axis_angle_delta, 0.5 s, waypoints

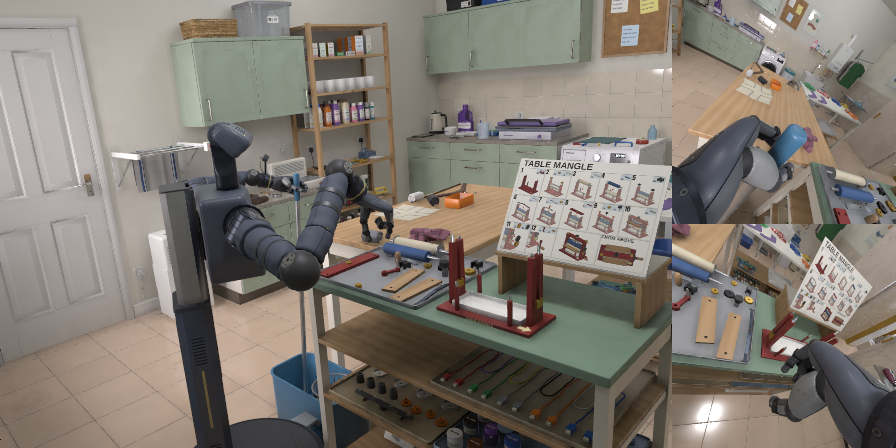R 410 -345 264, 0 0 -100, 100 0 0, 25, tips 15 19 124, 15 74 126, 6 44 74, -10 40 66, -21 39 60. L 414 535 246, 60 -68 -41, -74 -67 2, 11, tips 14 -34 122, 23 -60 124, 6 -61 124, -10 -43 56, -22 -42 51. Base. Camera -106 -1706 701, 27 93 -26, 95 -30 -8

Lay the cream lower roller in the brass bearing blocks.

right position: 0.0 0.0 0.0; gripper: 2.4; thumb: 0.0 0.0 0.0; index: 0.0 -0.1 0.0; middle: 0.0 0.0 -0.1; ring: 0.0 0.0 -0.1; little: 0.0 0.0 0.0
left position: -2.6 1.4 0.0; rotation: -0.49 -0.87 -0.04 1.4; gripper: 0.5; thumb: 0.2 -0.3 0.0; index: 0.0 0.3 0.0; middle: 0.0 0.3 0.0; ring: 0.0 0.0 0.0; little: 0.1 0.1 0.1
base: 0.0 0.0 -0.1
